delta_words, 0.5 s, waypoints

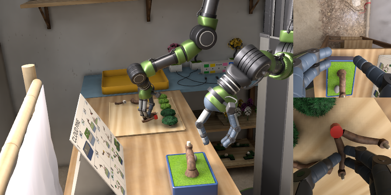R -36 677 1604, -1 100 -2, -56 -2 -83, 3, tips 0 -10 144, 12 11 146, -12 10 147. L 166 468 898, -13 98 -12, -99 -14 -4, 36, tips 0 27 145, 12 -25 146, -12 -26 146. Base. Camera 734, -2 34 94, 100 6 0

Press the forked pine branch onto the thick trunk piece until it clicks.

R up 22 tipaway 0 close 3t500517492i500487494m500484493 L right 0 open 1t500500500i500500500m500500500 B500500500
